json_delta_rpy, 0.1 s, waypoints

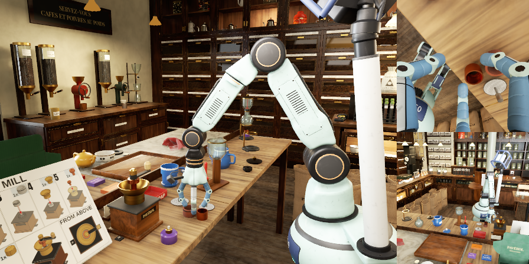R 387 -27 73, 1 0 -100, 10 -99 0, 59, tips 0 -38 147, 32 19 147, -32 19 147. Base. Camera 253 912 536, 12 -97 -20, -99 -12 0

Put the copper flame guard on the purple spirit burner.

{"arm": {"position": {"x": -13.3, "y": -27.7, "z": -0.1}, "rotation": {"roll": 0.3, "pitch": 0.2, "yaw": -33.3}, "grip": 0.42, "index": {"index_x": 0.3, "index_y": -0.4, "index_z": -0.1}, "middle": {"middle_x": -0.5, "middle_y": 0.4, "middle_z": 0.1}}}
